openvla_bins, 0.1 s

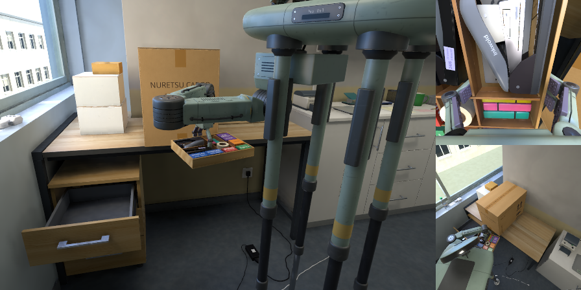R -66 3 1227, -3 94 35, -50 -32 80, 108. Base. Camera 1194, 2 -94 -33

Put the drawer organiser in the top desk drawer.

128 128 128 128 128 128 171 130 130 129
